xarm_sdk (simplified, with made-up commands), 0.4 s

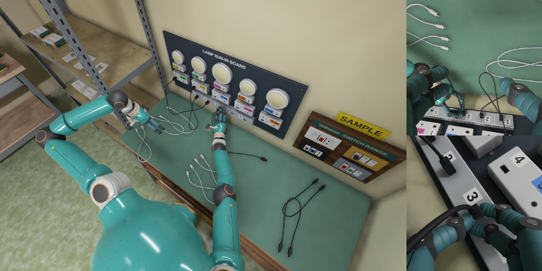R 713 235 130, 81 56 16, 17 -48 86, 0, tips 0 -7 143, 12 14 147, -12 -1 142. L 380 362 263, 31 -22 -92, 17 97 -17, 60, tips 0 39 146, 12 -38 146, -12 -38 147. Base. Camera 96 -203 1024, 40 38 -83, 61 -79 -7
right.set_servo_cartesian([712.9, 235.5, 130.2, 79.8, -28.6, 129.7])
right.set_gripper_position(0)
right.move_thumb(0.0, -6.9, 143.3)
right.move_index(11.5, 13.9, 146.9)
right.move_middle(-11.5, -0.5, 142.0)
left.set_servo_cartesian([380.0, 362.2, 263.0, -169.7, 20.0, 173.4])
left.set_gripper_position(407)
left.move_thumb(0.0, 39.4, 145.8)
left.move_index(11.5, -38.0, 146.4)
left.move_middle(-11.5, -38.1, 146.8)
base.move(0.0, 0.0, 0.0)

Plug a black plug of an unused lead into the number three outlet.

right.set_servo_cartesian([714.1, 234.0, 128.7, 80.3, -28.9, 128.7])
right.move_thumb(0.0, 7.8, 135.4)
right.move_index(11.5, -4.5, 139.6)
right.move_middle(-11.5, -5.8, 139.4)
left.set_servo_cartesian([382.1, 362.3, 262.3, -169.6, 19.9, 173.4])
left.set_gripper_position(411)
left.move_thumb(0.0, 39.9, 145.7)
left.move_index(11.5, -38.4, 146.5)
base.move(0.2, -0.1, 0.0)
